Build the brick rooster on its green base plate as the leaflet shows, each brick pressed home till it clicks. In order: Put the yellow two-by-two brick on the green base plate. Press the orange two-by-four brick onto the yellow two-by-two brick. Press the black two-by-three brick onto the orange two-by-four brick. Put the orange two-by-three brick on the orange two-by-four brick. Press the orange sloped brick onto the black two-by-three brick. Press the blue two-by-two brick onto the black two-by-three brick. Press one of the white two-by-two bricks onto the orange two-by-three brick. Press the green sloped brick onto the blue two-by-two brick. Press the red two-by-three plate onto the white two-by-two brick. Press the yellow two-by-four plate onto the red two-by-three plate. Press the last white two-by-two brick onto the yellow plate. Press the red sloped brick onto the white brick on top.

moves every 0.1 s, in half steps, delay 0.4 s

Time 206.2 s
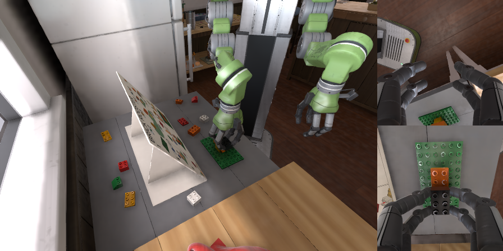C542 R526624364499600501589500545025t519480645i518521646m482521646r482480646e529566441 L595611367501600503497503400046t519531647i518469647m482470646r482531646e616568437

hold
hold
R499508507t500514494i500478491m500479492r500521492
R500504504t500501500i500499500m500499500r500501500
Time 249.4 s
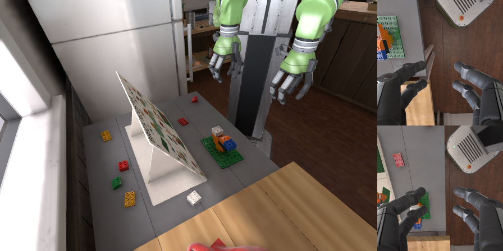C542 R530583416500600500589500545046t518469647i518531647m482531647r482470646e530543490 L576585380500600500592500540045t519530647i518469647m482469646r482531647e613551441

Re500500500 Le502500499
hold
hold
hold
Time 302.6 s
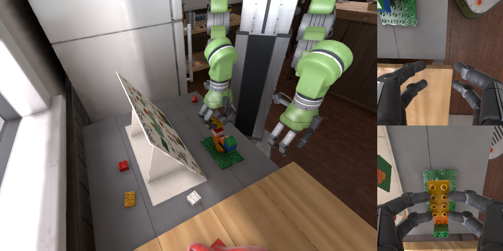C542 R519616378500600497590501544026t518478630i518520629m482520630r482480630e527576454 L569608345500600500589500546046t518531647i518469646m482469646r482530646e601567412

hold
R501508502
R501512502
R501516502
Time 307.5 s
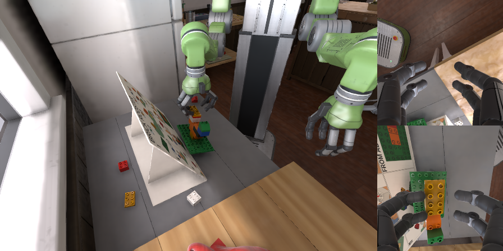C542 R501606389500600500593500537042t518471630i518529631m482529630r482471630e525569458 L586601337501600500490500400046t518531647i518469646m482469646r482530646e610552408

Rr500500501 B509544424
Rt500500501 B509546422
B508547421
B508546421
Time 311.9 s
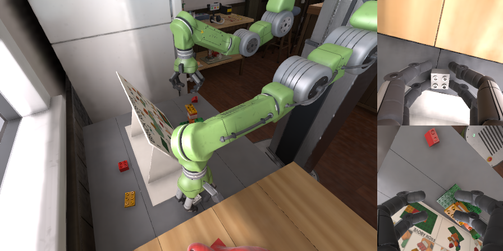C542 R492606426500600500592500462042t518471631i518529631m482529630r482471631e557569460 L499635317500600500423500436025t518520646i518479646m482478647r482522646e566558353

Lt500498499i500503499m500525490r500475490
Lt500505502i500494503m500515495r500484495
Lt500511504i500485506m500505499r500494499
L501496502t500512504i500483506m500503500r500497500
L501488502t500503500i500495501m500511496r500489496
L503476503t500491496i500512494m500522491r500478491
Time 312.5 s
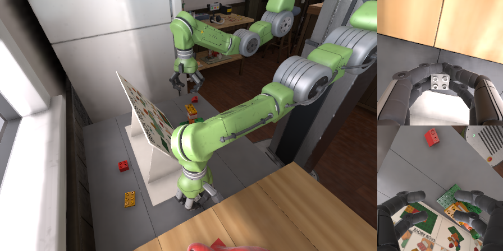C542 R492606426500600500592500462042t518471631i518529631m482529630r482471631e557569460 L499635317500600500423500436000t518508642i518497640m482479646r482521646e566558353

L506464502t500480491i500527486m500534483r500466483
L514458502t500479489i500528483m500539478r500461478
L526456503500502500500t500488494i500517491m500538480r500463480
L539460508t500495497i500507497m500530486r500470486
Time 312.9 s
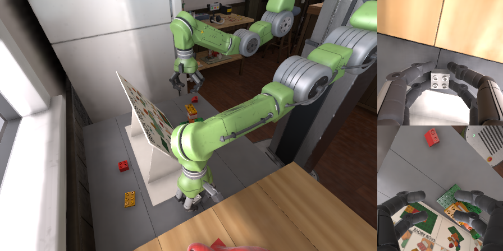C542 R492606426500600500592500462042t518471631i518529631m482529630r482471631e557569460 L499634317500600500423500436017t518517644i518484644m482478646r482521646e566558353

L545462516500504500500t500501501i500498502m500521492r500479492
L545464526t500508503i500489505m500511497r500489497
L543460542501506498500t500513505i500482507m500502500r500498500
L541458556499508498500t500508503i500489504m500507498r500493498
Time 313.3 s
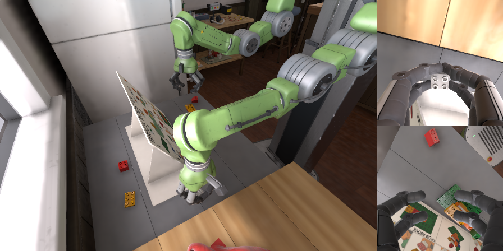C542 R492606426500600500592500462042t518471631i518529631m482529630r482471631e557569460 L502625317500600500423500436000t518508641i518497638m482479645r482520646e572558355

L538458574499510498500t500495498i500507497m500519493r500481493
L536462592501510498500t500482491i500525487m500532484r500468484
L530464605501512498500t500477488i500531482m500539478r500461478
L524464612501514496500t500486493i500519489m500537480r500462480
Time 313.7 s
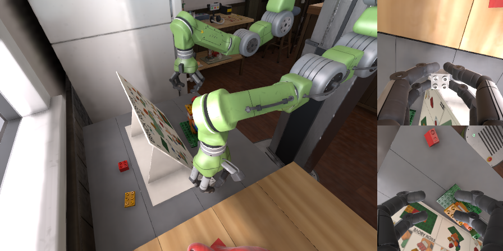C542 R492606426500600500592500462042t518471631i518529631m482529630r482471631e557569460 L512617324499600500421499439016t518517645i518485644m482478646r482522646e581560362

L520466615501514496500t500495498i500507497m500530487r500470487
L516470614501512498500t500502500i500498501m500521492r500479492e521502539
Re498500499 L512480603501510498500t500508503i500489505m500511497r500489497e515512531
L511492586501508498500t500513505i500482507m500502500r500497500
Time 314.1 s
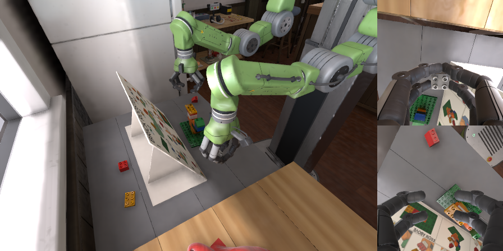C542 R492606426500600500592500462042t518471631i518529631m482529630r482471631e557569460 L519608347500600498415499447000t518508641i518498638m482480645r482520645e591560373

L508502562502508499500t500507503i500489504m500508498r500492498
L508508541t500493497i500509495m500522491r500478491
L505506522t500479490i500528485m500536482r500465482
Lt500478488i500530482m500540477r500460477
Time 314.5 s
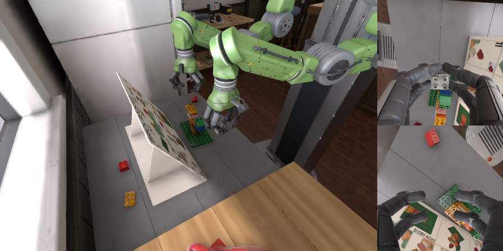C542 R492606426500600500592500462042t518471631i518529631m482529630r482471631e557569460 L521603366500600498412499453005t518513642i518492641m482479646r482521646e595561380

Lt500487493i500518490m500538479r500462479
Lt500494497i500508496m500531485r500469485
Rm500500501r500499500 Lt500501500i500499501m500522491r500478491
Rt500495505i500505505m500505506r500494505 Lt500508503i500490505m500512496r500487496
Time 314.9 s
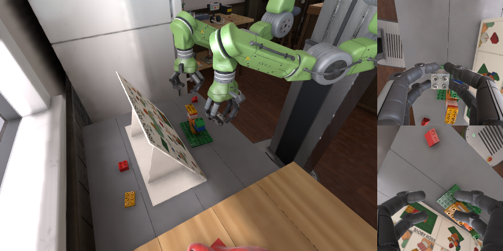C542 R492606426500600500592500462042t518471631i518529631m482529630r482471631e557569460 L522605374501600498410500455000t518508640i518497638m482480646r482521646e596562382

Rt500484512i500519514m500519514r500481513 Lt500514505i500481507m500502500r500497500
Rt500467516i500535516m500534516r500465516 Lt500511504i500484506
Rt500466511i500538510m500538510r500462510 Lr500497499
Rt500473503m500525503r500475503 Lt500501501i500497501
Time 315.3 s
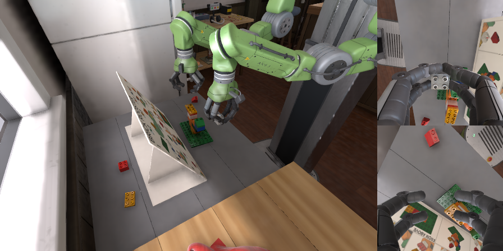C542 R492606426500600500592500462044t519470632i518530632m482530632r482470632e557569460 L522605374501600499410500455000t518510641i518495640m482479646r482521646e596562382

Rt500486499i500512499m500512499r500488499 Li500501500
Lt500499500i500501500r500496499
hold
Rt500499500
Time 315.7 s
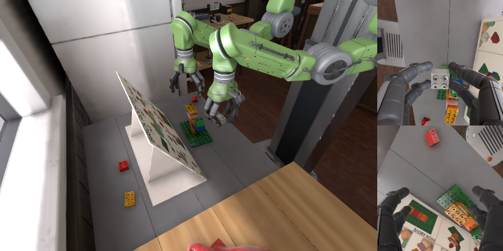C542 R492606426500600500592500462122t519433648i518571647m482571647r482429647e557569460 L522605374501600499410500455025t518521645i518480646m482478646r482522646e596562382

Lt500488496i500516494m500520493r500480493
R503500505500504500500t500504500i500497500m500497500r500504500 L499498504t500478490i500531484m500534483r500466483
R505510520500520500500t500510500i500491500m500491500r500509500 L487498517499502502500t500475487i500534480m500540477r500460477
R507520537500540500500t500512500i500488500m500488500r500512500e514510518 L475498533498504501500t500486493i500520488m500538479r500462479
R509532554500560500500t500510500i500489500m500489500r500511500e527506530 L458498549498504501500t500494497i500508496m500530486r500470486e457502514
R511540567500576500500t500507500i500489500m500489500r500511500e535512534 L446496562499506502500t500501500i500499501m500521492r500479492e445502519
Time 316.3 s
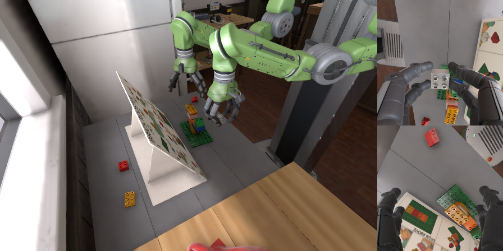C542 R492606426500600500592500461126t519426647i518574647m482574647r482426646e557569460 L522605374501600499410500455010t518514644i518488643m482479646r482521646e596562382

R515548578500588500500t500505500i500489500m500489500r500511500 L438496573499506504500t500508503i500490505m500511497r500489497
R514548580500590500500t500505500i500489500m500489500r500511500 L436494572499506504500t500513505i500482507m500502500r500498500
R513542570500580500500t500506500i500489500m500489500r500511500 L444496564499506504500t500511504
R510534556500566500500t500507500i500489500m500489500r500512500 L455498552t500498499i500502499m500515495r500484495
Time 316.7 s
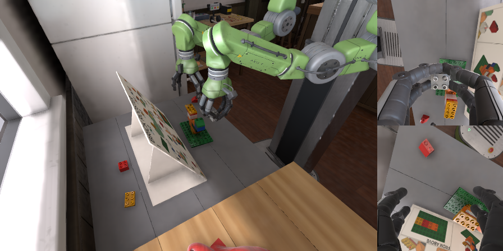C542 R493611435500600500573500432105t519440647i518561647m482560647r482439647e562572466 L515605382500600497409499458000t518508641i518497639m482479646r482521646e588562384

R508524539502548501500t500508500i500489500m500489500r500512500 L469502537501504502500t500483493i500522489m500529487r500471487
R507516527502532499500t500508500i500488500m500489500r500512500 L481504524t500475488i500534480m500540478r500460478
R505506512500516500500t500509500i500488500m500488500r500511500 L493502511i500526485r500461478
R501500502500504500500t500509500i500495500m500495500r500505500 Lt500492496i500512494m500534483r500466483
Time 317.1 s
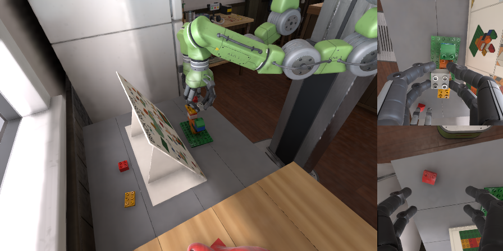C542 R496622452500600499515499401082t519448647i518546647m482546647r482454647e568581471 L501604398499600496408498462021t518519645i518482645m482478646r482522646e576560390

R502498499t500509500i500495500m500495500r500505500 Lt500499499i500502499m500525489r500475489
Rt500511500 L502500499499500502500t500505502i500493504m500515495r500485495
Rt500507498i500486497m500486497r500514497 Lt500512504i500484506m500505498r500495498
Rt500502500i500499500m500499500r500501500 Lt500512504i500483506m500503499r500497499
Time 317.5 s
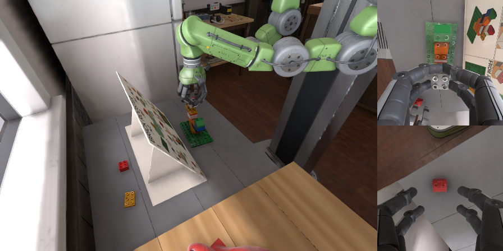C542 R497624456500600500500500400059t519459647i518533647m482533647r482467647e569582473 L498605401498600497407497463000t518508641i518497638m482479646r482520646e573560392

Rt500505499i500495499m500495499r500505499 L502498499t500501500i500498500m500514495r500486495
Rt500501501i500506501m500505501r500494501 Lt500486494i500518491m500527488r500473488
Rt500501500 L503498497t500476488i500533481m500539478r500461478
Li500526484m500539478r500461478
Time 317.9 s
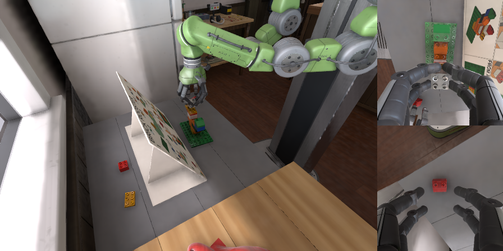C542 R497624456500600500500500400042t519468646i518526646m482526646r482474646e569582473 L498605401498600496407496463012t518516644i518488643m482478646r482522646e574560392

Ri500502500m500502500 Lt500491495i500513493m500535482r500465482
Lt500498499i500503499m500526489r500473489
Lt500504502i500494503m500517494r500483494
Lt500511504i500485506m500507498r500492498
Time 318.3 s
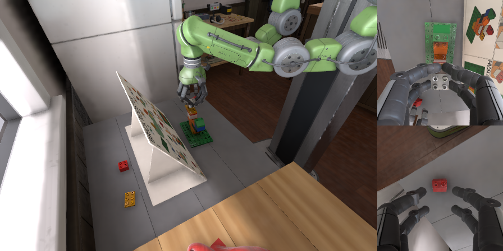C542 R497624456500600500500500400046t519469647i518531647m482530647r482469646e569582472 L498605401498600496407496463000t518508640i518497638m482480645r482521645e574560392

Lt500513505i500482507m500502500r500497500
Lt500504502i500494503m500511497r500489497
Lt500488495i500516493m500526489r500474489
Lt500475488i500533481m500539479r500461479
Lt500479489i500529483m500540478r500460478
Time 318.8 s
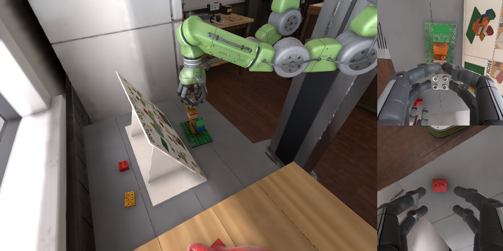C542 R497624456500600500500500400046t519469647i518531646m482530647r482469646e569582472 L498605401498600496407496463016t518517644i518485643m482478646r482522646e574560392

Lt500490495i500514492m500536481r500464481
L502508499498502499500t500497498i500505498m500528488r500472487
L501518498497502497500t500504501i500496502m500519493r500481493
L500522500t500511504i500487506m500509498r500491498
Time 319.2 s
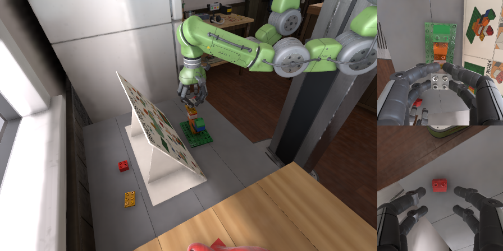C542 R497624456500600500500500400046t519469647i518531646m482530647r482469646e569582472 L498605401498600496407496463000t518507640i518497638m482479645r482520646e574560392

L502518501t500514505i500482507m500502500r500498500
L502516501t500504502i500494503m500512496r500488496
L502514499t500488495i500515492m500527488r500473488
Lt500475488i500532481m500540478r500460478
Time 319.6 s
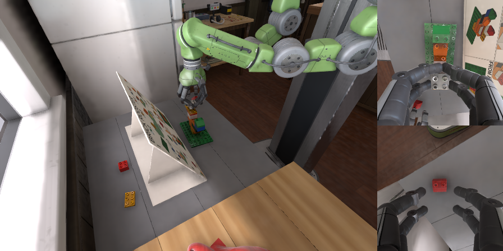C542 R497624456500600500500500400046t519469647i518531646m482530647r482469646e569582472 L498608400499600495407497464000t518510641i518495639m482479646r482521646e573561392

L502504499r500460478
L502502499t500490494i500514492m500537480r500463480
Lt500497498i500505498m500528487r500471487
Lt500503501i500496503m500519493r500480493
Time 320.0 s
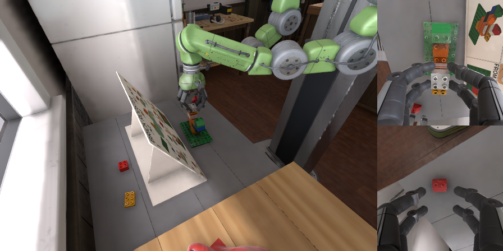C542 R497624456500600500500500400046t519469647i518531646m482530647r482469646e569582473 L498611401499600495407497464002t518511642i518493640m482479645r482521646e573562392

L502498499t500510504i500487506m500510498r500490498
L502496499t500513505i500481507m500502500r500498500
L502496499502500501500t500504502i500494502m500513496r500487496
Lt500488495i500515492m500527488r500473488
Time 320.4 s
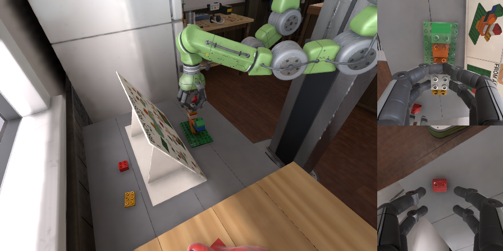C542 R497624456500600500500500400046t519469647i518531646m482530647r482469646e569582472 L498611401499600495407497464000t518509641i518497639m482479645r482521646e573562392

L502502499501500502500t500475488i500533481m500540478r500460477
L502506501i500527484m500540478r500460477
L502506501t500490495i500514493m500537481r500463481
Lt500497498i500505498m500528487r500472487
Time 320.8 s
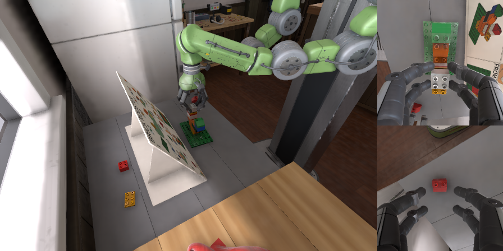C542 R497624456500600500500500400046t519469647i518531646m482530647r482469646e569582472 L498611401499600496407497464001t518510642i518493640m482479646r482521646e574562392

Lt500504501i500496503m500519493r500481493
Lt500510504i500487506m500509498r500491498
Lt500513505i500481507m500502500r500498500
Lt500503501i500495502m500513496r500487496
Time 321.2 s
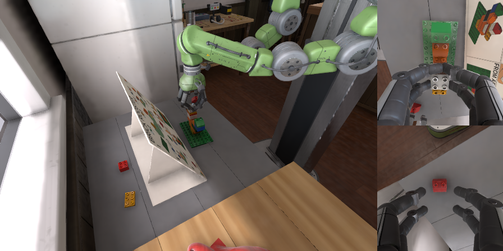C542 R497624456500600500500500400046t519469647i518531646m482530647r482469646e569582472 L497611401498600496407496464000t518508641i518497638m482479645r482520645e574563392

Lt500488494i500515492m500527488r500472488
Lt500476488i500532481m500539479r500460478
Li500527484m500539479r500460478
Lt500489494i500516491m500538479r500461479
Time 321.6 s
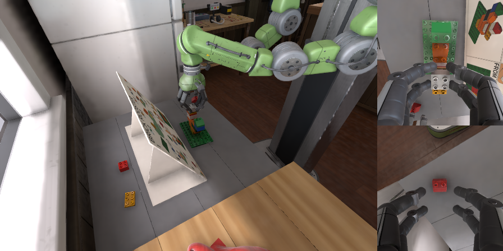C542 R497624456500600500500500400046t519469647i518531646m482530647r482469646e569582472 L497611401498600496407497464017t518517644i518485644m482479646r482522646e574563392

Lt500496498i500506497m500529486r500469486
Lt500499499i500502499m500525489r500474489
L503500497t500506502i500494503m500516494r500482494
Lt500518505i500479507m500501499r500498499
L502498499t500524506i500471508m500491501r500509501
Lm500490501r500510501
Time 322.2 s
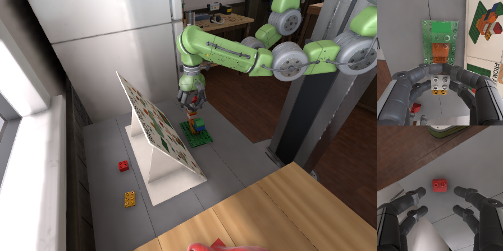C542 R497624456500600500500500400046t519469647i518531646m482530647r482469646e569582472 L497611401498600496407497464000t518508640i518497638m482480645r482521645e574563392

Lt500509501i500487502m500489501r500510501
L502494499t500502500m500495500r500505500
L502486499t500499500i500499500m500499500r500501500
L502476501
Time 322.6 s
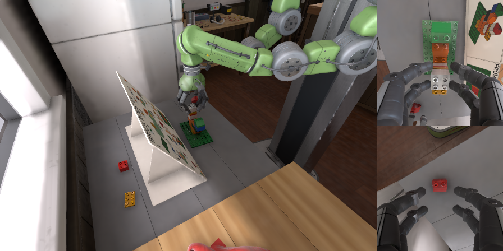C542 R497624456500600500500500400046t519469647i518531646m482530647r482469646e569582472 L497611401498600496407497464046t518532646i518470647m482472646r482529646e574563392

L502470501i500501500
L499466504
L494472521502500499500
L489480534504500499500t500499500i500501500
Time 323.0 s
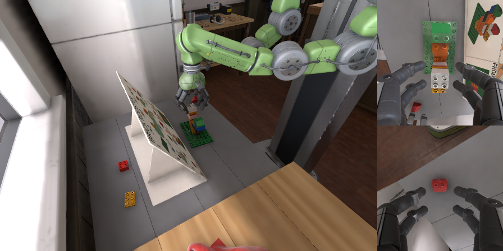C542 R497624456500600500500500400046t519469647i518531646m482530647r482469646e569582472 L497608401498600496407497464048t518532646i518468647m482469646r482531646e574562392

L491490535
L493496525502502499500
hold
L501498502
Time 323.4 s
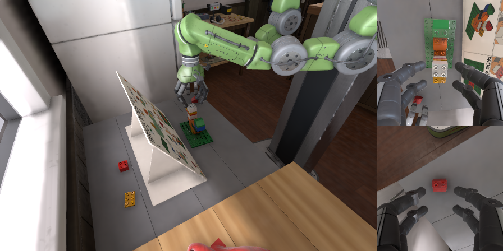C542 R497624456500600500500500400046t519469647i518531646m482530647r482469646e569582472 L496603405498600498407498464047t518532646i518469647m482469646r482531646e571558393

hold
hold
L502512501498500501500
L502526501496500501500
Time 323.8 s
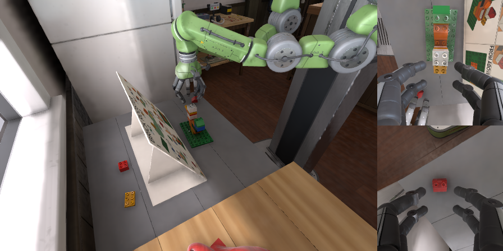C542 R497624456500600500500500400046t519469647i518531646m482530647r482469646e569582472 L495603408499600499406499465046t518531646i518469647m482469646r482531646e569557395

L502532501
L502532499498500499500t500498500i500503500m500502500r500498500
L502526499t500492500i500509500m500508500r500492500
L502516499t500489500i500511500m500511500r500488500
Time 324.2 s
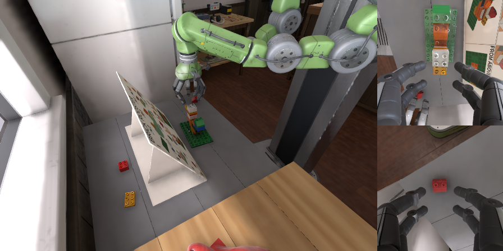C542 R497624456500600500500500400046t519469647i518531646m482530647r482469646e569582472 L495606408499600497406498465046t518531646i518469647m482469646r482531646e570559395

L502508499t500493498i500511497m500510498r500489497
L502502499t500499500i500502500m500500501r500499500
Lm500502501r500498501
Lt500490498i500514496m500512497r500488497
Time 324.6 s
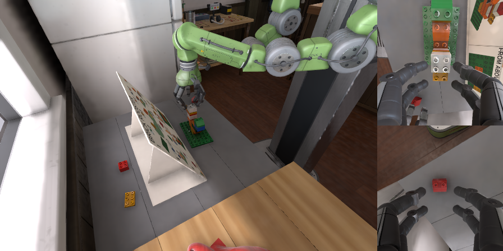C542 R497624456500600500500500400046t519469647i518531646m482530647r482469646e569582472 L495611408499600496406498465032t518524646i518476647m482475646r482525647e570561395

Lt500479492i500530487m500529487r500471488
Lt500470485i500542476m500538477r500462477
Lt500472486i500540477m500527483r500474483
Lt500472487i500539479m500521488r500479488
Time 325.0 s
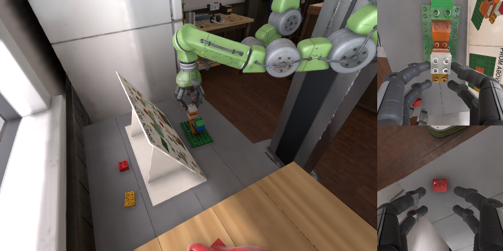C542 R497624456500600500500500400046t519469647i518531646m482530647r482469646e569582472 L495612408499600496406498465028t518522646i518478647m482481646r482518646e570562395

Lt500474489i500538481m500519490r500481490
Li500537481r500482490
Lt500475490i500536482m500518491r500482491
Lt500476490i500535483m500517491r500484491
Lt500478491i500532485m500514493r500486493
L505506495506500500500t500480492i500530487m500512494r500488494
L506512491511500499500t500481493i500529488m500511495r500489495
L509518490t500482493i500528488m500510495r500490495
